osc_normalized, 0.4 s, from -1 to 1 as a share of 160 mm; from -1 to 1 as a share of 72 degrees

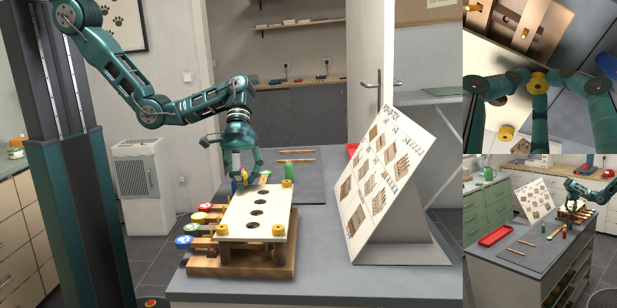R 535 71 115, 0 1 -100, -32 95 1, 20, tips 0 -20 152, 15 8 152, -15 9 152. Base. Camera 1058 -725 466, -55 79 -28, 83 54 -10

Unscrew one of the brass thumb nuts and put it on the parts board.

[0.001, -0.002, 0.002, 0.001, -0.002, 0.664, 0.94, 0.000, 0.016, -0.007, -0.015, -0.010, -0.011, 0.016, -0.012, -0.013, 0.000, 0.000, 0.000]
